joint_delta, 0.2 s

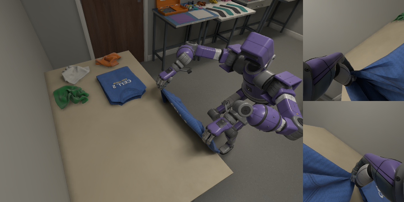R joints 135 46 -79 93 -123 69 -131, 697 -198 939, 26 0 -96, 96 1 26, 0, tips 15 46 121, 19 58 125, 5 59 126, -13 53 122. L joints 133 49 -76 93 57 -69 46, 697 225 939, 26 1 -96, -96 0 -26, 0, tips 14 -46 121, 16 -60 126, 3 -57 124, -13 -53 122. Torso joints 221. Base. Camera 1171 492 1697, -34 -59 -73, -88 48 2

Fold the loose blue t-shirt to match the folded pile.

Rt504526486i500479490m500487494r500500500 Lt505473484i504524490m501508496r500499500 B514500501
